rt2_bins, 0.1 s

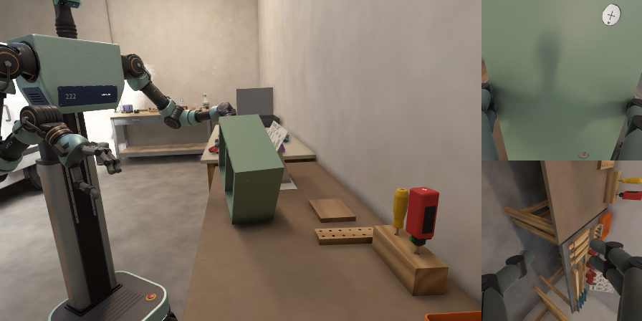R 484 -240 245, 74 11 -67, 62 28 73, 69, tips 0 -44 146, 12 43 147, -12 42 146. L 575 290 244, 60 -66 -46, -74 -67 -1, 126, tips 0 83 140, 12 -82 142, -12 -81 142. Base. Camera 1119 -654 458, -48 84 -25, 87 48 -4

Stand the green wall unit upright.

0 128 128 128 128 128 128 114 128 128 128 128 128 128 128 128 128 134 121 137 132 133 128 0 128 128 128 128 128 128 128 128 128 128 128 128
